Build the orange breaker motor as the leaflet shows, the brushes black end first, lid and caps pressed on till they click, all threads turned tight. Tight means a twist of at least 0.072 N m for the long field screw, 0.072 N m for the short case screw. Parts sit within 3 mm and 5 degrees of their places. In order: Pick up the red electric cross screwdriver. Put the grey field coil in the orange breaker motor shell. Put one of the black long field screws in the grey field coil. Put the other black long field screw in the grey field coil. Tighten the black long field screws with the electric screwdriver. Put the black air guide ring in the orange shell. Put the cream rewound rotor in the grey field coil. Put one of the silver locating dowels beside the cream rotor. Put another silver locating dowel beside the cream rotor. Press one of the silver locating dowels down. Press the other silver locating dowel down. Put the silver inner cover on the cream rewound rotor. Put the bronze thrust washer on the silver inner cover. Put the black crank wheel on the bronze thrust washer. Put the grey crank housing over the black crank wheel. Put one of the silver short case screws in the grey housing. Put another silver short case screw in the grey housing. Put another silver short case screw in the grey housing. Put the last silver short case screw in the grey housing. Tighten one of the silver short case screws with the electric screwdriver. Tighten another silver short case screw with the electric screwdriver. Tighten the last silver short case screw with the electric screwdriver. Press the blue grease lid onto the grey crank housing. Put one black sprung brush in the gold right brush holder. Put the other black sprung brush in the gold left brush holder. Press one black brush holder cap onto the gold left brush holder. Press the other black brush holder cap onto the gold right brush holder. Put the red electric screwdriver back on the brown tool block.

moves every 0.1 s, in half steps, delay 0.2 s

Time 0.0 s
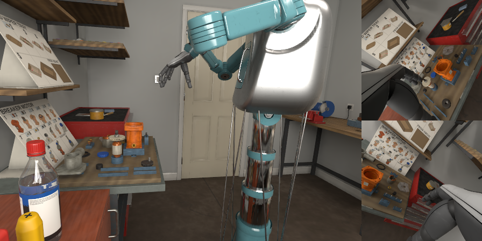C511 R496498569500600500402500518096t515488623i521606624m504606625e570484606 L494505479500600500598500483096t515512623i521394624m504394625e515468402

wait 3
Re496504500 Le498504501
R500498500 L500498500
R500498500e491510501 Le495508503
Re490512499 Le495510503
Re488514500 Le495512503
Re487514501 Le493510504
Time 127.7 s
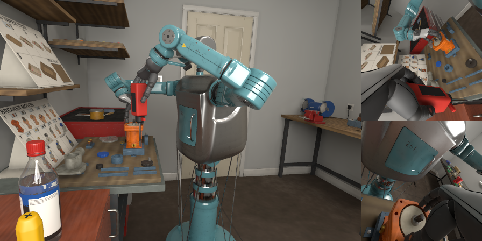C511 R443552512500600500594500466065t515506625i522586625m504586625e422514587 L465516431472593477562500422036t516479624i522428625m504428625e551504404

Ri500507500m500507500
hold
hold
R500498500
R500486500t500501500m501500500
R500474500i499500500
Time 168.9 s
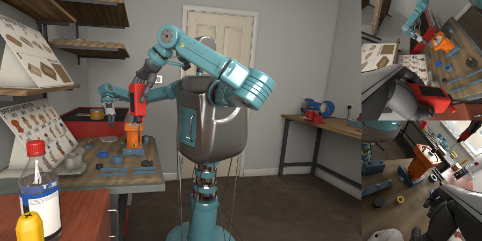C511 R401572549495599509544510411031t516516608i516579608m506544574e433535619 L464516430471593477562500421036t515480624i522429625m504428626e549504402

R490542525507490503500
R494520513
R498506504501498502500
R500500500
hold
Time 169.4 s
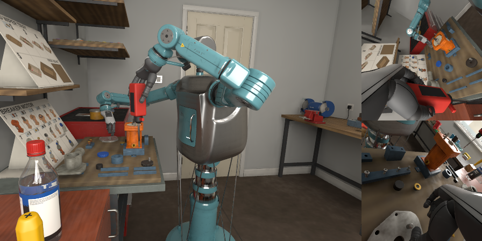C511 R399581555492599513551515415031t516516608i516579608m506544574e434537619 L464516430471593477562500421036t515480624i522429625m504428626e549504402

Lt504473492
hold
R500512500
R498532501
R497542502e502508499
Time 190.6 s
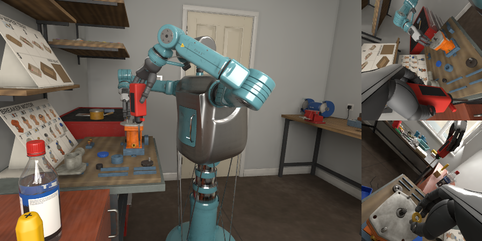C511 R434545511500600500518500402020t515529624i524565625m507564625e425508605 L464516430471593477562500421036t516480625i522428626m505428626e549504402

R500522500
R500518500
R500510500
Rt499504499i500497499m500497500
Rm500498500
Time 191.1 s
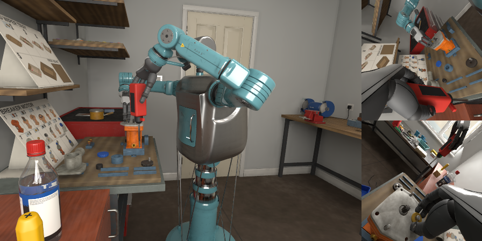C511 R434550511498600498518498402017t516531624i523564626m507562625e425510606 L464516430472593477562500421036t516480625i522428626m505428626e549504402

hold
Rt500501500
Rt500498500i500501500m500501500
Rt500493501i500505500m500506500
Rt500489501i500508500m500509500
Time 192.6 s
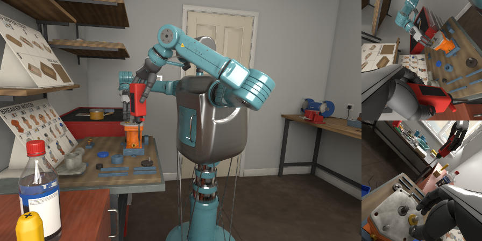C511 R434546511497600498518499402034t515522624i524571625m507571625e425509606 L464516430471593477562500421036t516480625i522428626m505428626e549504402

hold
hold
hold
B495501500
B484504500
R506498501 B471506499
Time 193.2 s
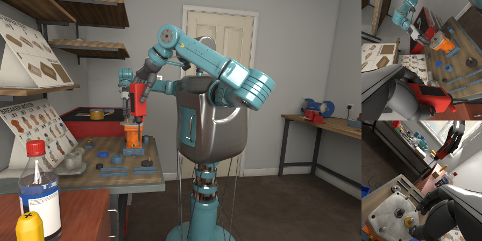C511 R434544511498600498518499402034t515522624i524571625m507571625e426508606 L464516430472593477562500421036t516480625i522428626m505428626e550504403

B465507499
B470507500
B485504500
hold
hold
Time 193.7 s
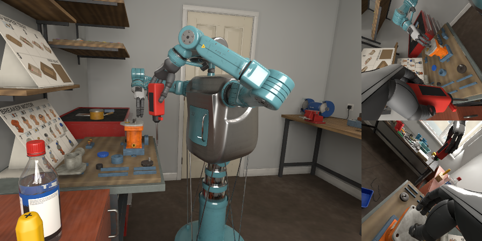C511 R450543515497600498517499402034t515522624i524571625m507571625e441508609 L480515434471593477562500421036t516480625i522428626m505429626e564504406

hold
hold
hold
hold
hold
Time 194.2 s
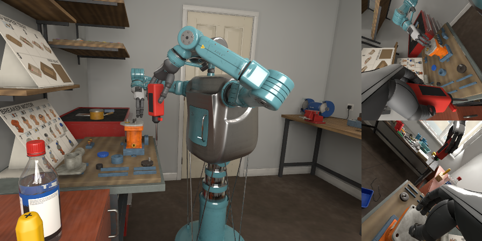C511 R449543515497600498517499402034t515522624i524571625m507571625e440508609 L478516433471593477562500421036t516480625i522428626m505429626e564504406

hold
hold
Rt500497501i500504501m500501500
Rt500488502i500514503m499509502
Rt500476501i499524502m499521502
Rt500471499i497525499m498528501
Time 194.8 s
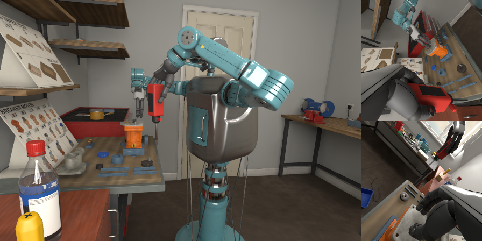C511 R449544515498600498517499402037t515521625i524573626m507572625e440508609 L478516433471593478562500421036t516480625i522428626m505429626e564504406

Rt500476497i497521496m498527498
hold
Rm499508498
hold
R502500499500502500500t500501500i500498501m500498500
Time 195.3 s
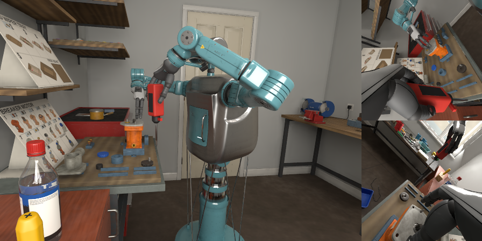C511 R449544515498600498517499402096t515489623i521604625m504605626e440508609 L478516433471593477562500421036t516480625i522428626m505429626e564504406

R510500475500518500500t500506501i500492501m500492500
R524500443500536500500t500512501i500489501m500488500
R532500422501550497500t500515501i500487500m500488500
R533500416501556497500t500512500i500490500m500488500
R533504416499556498500t500508501i500496501m500497500
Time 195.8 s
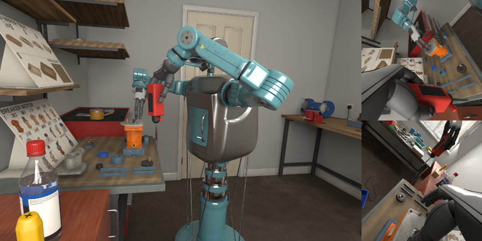C511 R452544507498600499500499400085t515496624i521596626m504597625e438504599 L478516433471593477562500421036t516480625i522428626m505429626e564504406

R533510416499556498500t500501500i500499500m500499500
R531534424499552498500t500504500i500499500m500499500e514492393
R526566435500544500500t501518499i500489500m500493500e517510402
R521588450499536498500t500499500i500501500m500499500
R517596459497528499500t500496500i500501500m500499500
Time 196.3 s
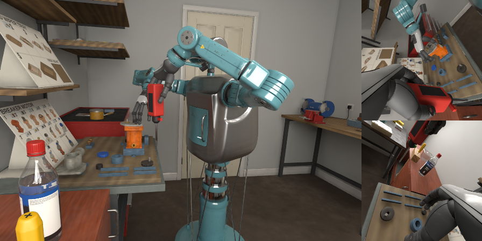C511 R460549485499600500452500412067t515507625i521589626m504590625e441501571 L478516433471593477562500421036t516480625i522428626m505429626e564504406

R513592468498524501500
R514582473500520500500
R510566478499516498500e516536462
R507552481499512498500
R503532489
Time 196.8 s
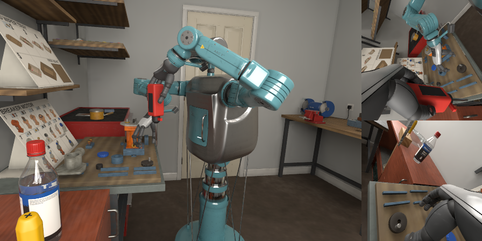C511 R464572475500600500433500426067t515506625i521588626m504588625e445514556 L478516433471593477562500421036t516480625i522428626m505429626e564505406

R502512496498502501500
hold
R501498502500500500500
hold
R500500500
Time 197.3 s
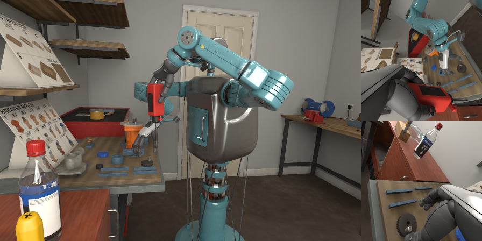C511 R465578473500600500430500429067t515506625i521588626m504588625e446516554 L478516433471593477562500421036t516480625i522428626m505429626e564505406

R500516500
R501534502
R501540502500498500500
R501538502
R500532500
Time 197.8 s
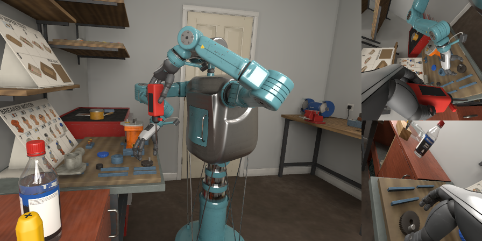C511 R465583474500600500430500429067t515506625i521588626m504588625e446520554 L478516433471593478562500421036t516480625i522428626m505429626e564505406

R500526500500498500500
R500514500
hold
hold
hold
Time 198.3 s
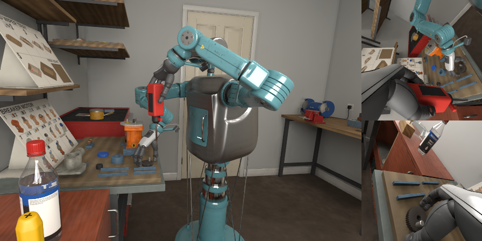C511 R465589474500600500431500428067t515506625i521588626m504588625e447523554 L478516433471593477562500421036t516480625i522428626m505429626e564505406

Lt502473492i498518495m500507498
R498502501
hold
Ri500502500
Rt500508500i500496500m500497500
Rt501516499i500491500m500494500
Rt501521498i500488499m500493499
Ri500489499m500493499
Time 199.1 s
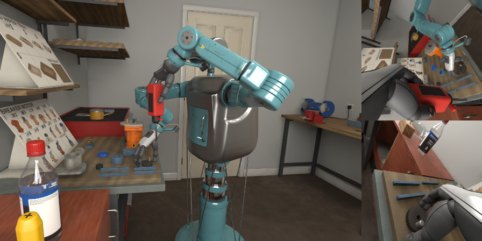C511 R465589474500600500431500428064t515508625i521587626m504587625e447523554 L478516433471593477562500421036t516479625i521428626m505428626e564505406

Rt500512498i500489499m500492499
R501496502m500493500
R501490502
R500478500t500508499i500492499e499480498
R500468500t501508499m500497500
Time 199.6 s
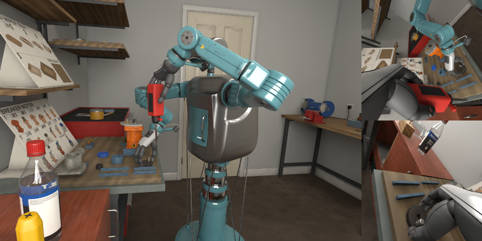C511 R465589474500600500431500428045t515519624i521580625m504578625e447523555 L478516433471593478562500421036t516479625i521428626m505428626e564505406

R494450506500496500500
R488430515500492500500t501509499
R480410522500490500500
R479400527500488500500e482436544 Lt501473492
R479396527500486500500e486434546
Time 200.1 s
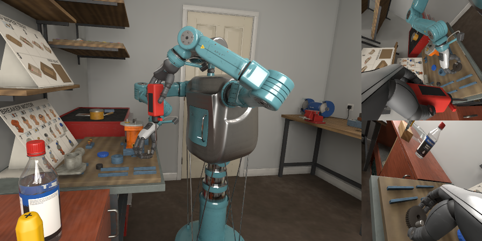C511 R463576476500600500434500425045t516518624i521579625m504578625e444513559 L478516433471593478562500421036t516479625i521428626m505428626e564504406

R478396525500486500500e491440546
R474398530500484500500e492448552
R469404538500480500500e493454561
R457428552500472500500
R442456569502464499500
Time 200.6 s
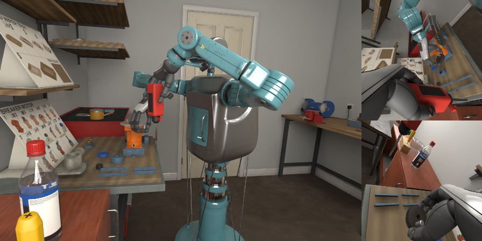C511 R457549484500600500445500417045t516518624i521579625m504578625e440498574 L478516433471593478562500421036t516479625i521428626m505428626e564504406

R433480579502460499500
R433492581500460500500
R439498573500462500500
R447500563501466502500
R462512545501476502500
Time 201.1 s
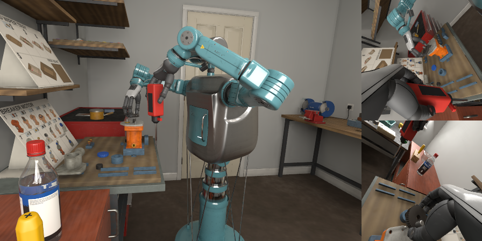C511 R441540503501600500475500403045t515518624i521579625m504578625e439503600 L478516433471593478562500421036t516479625i521428626m505428626e564504406

R477524528500486500500
R490522514500492500500
hold
hold
hold
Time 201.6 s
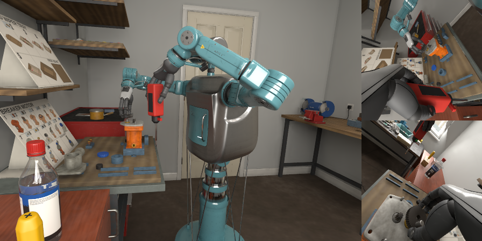C511 R434544511500600500491500400045t515518624i521579625m504578625e439508606 L478516433471593478562500421036t516479625i521428626m505428626e564504406

Rt502510498i499494499
hold
R503504501501504506500
R504510500502506511500e501488502
R504514500
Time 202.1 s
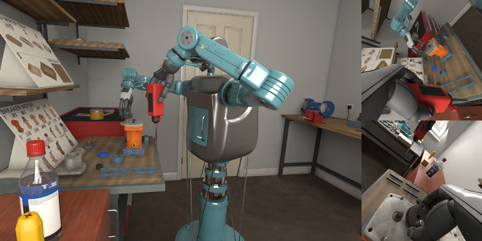C511 R434545511499600500490500400045t517518624i521579625m504578625e439507606 L478516433471593477562500421036t516479625i521428626m505428626e564504406

R501516502
R501516502500500500500
R500518500 Lt500473492
R500510500
Rt500509499i500494500m500497499
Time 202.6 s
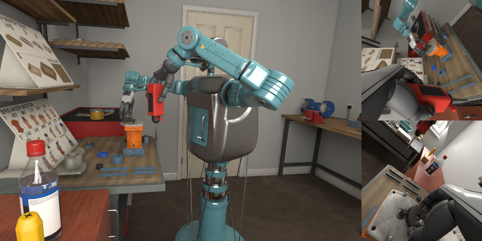C511 R434549511495600501489500401045t517518624i521579625m504577625e439508607 L478516433471593478562500421036t516479624i521428626m505428626e564504406

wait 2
R502500499t500506500i500496500m500498500
Rt500501500i500499500m500499500
R500500500t500499500i500501500m500501500
Rt500499500i500502500m500502500
Rt500498500i500503500m500503500
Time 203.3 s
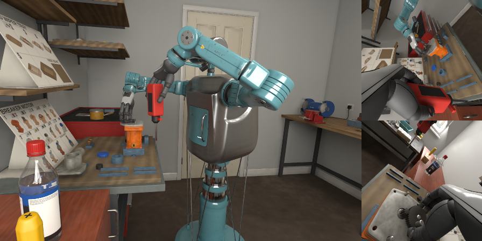C511 R434549511495600501489500401047t517516624i521580626m504578625e439508607 L478516433471593478562500421036t514479624i521428626m505428626e564504406

Rt500498500i500503500m500503500
Rt500492500i500507500m500507500 Lt503473492i500518495m500508497
Rt499492500i500505500
Ri500503500m500505500
hold
hold
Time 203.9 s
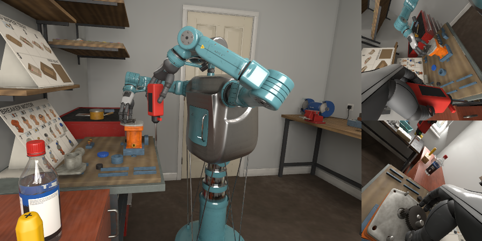C511 R434549511495600501489500401063t516509624i521587626m504586625e439508607 L478516433471593478562500421036t515479624i522428626m505428625e564504406

hold
R500494500
R500478500
R500460500
R501450502
R503454501
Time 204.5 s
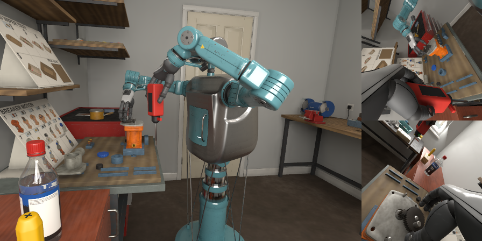C511 R434545511495600501488500401064t516508624i521587626m504586625e439506607 L478516433471593477562500421036t515479624i522428626m505428625e564504406

R500474500 Lt504473492
hold
hold
R501500502
R496500500500508500500
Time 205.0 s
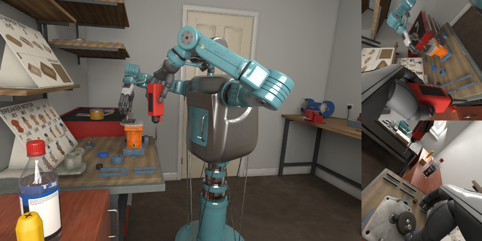C511 R434539511495600501489500401064t516508624i521587626m504586625e440504606 L478516433471593478562500421036t516479624i522428626m505428625e564504406

R482500497500530500500
R469500496500548500500
R465500493499554498500e500478486
R465500493499554498500
R464500494499554498500
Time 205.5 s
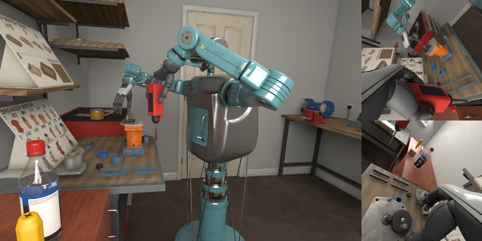C511 R429539511497600502460500408064t516508624i521587626m504586625e440501604 L478516433471593477562500421036t516479624i522428626m505428625e564504406

R465500496497554499500
R466500495497554499500
R466500495500556500500
R464504494500556500500
R465512493498554501500
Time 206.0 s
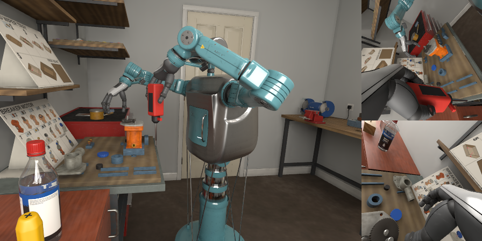C511 R419539509499600502420500439064t516508624i521587626m504586625e439498597 L478516433471593477562500421036t516479624i522428626m505428625e564505406

R466524495497554499500e500496458
R466538495497554499500
R466550495498552501500
R469558496498550501500
R472552496498544501500
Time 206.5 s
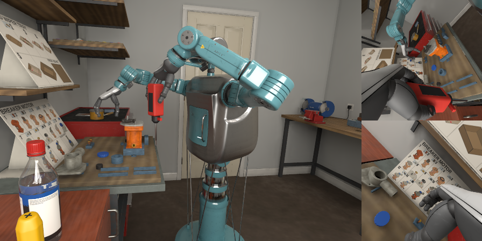C511 R410547508500600501401500485064t516508624i521587626m504586625e439499585 L478516433471593477562500421036t516479624i522428626m505428625e564504406

R480538498500532500500
R490520499
R497506499500504500500
hold
hold
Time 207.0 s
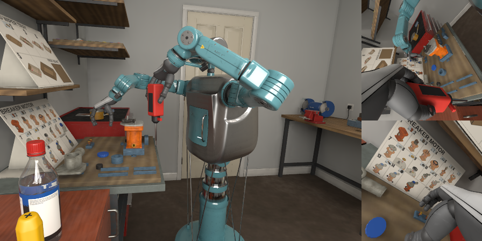C511 R405555507500600500400500509064t516508624i521587626m504586625e439504578 L478516433471593477562500421036t516479624i522428626m505428625e564504406

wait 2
B500500508
B501500524
B501501541
B501501553
B501501558
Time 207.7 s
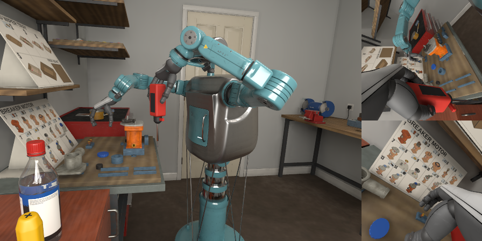C511 R407555500500600500400500504064t516508624i521587626m504586625e436504570 L483516430473593476566500425036t516479624i522428626m505428625e573504406

B501501557
B501501548
B501500532
B501500514
hold
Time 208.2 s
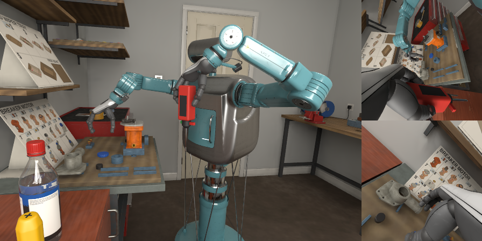C511 R419555470500600500401500484064t516508624i521587626m504586625e433504546 L508516417478593471579500439036t516479624i522428626m505428625e598504412

hold
hold
hold
hold
hold
